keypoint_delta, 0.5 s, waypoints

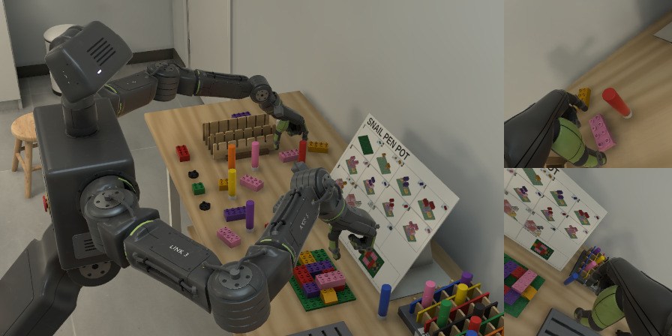R 218 920 1114, 1 100 0, 94 -1 33, 26, tips 15 18 124, 15 75 125, 6 44 74, -10 40 66, -21 39 60. L 136 1088 1832, 0 100 -1, -92 0 -38, 53, tips 15 0 125, 15 -93 126, 7 -43 74, -10 -41 66, -21 -39 59. Base. Camera 1143, 1 54 84, 100 -2 0

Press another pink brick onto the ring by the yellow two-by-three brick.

R500500500500500501500500501t500499501i500500500m500500499r500500500l500500499 L503532498509500504489500495t500493500i500509500m500500499r500500500l500500500 B500500500
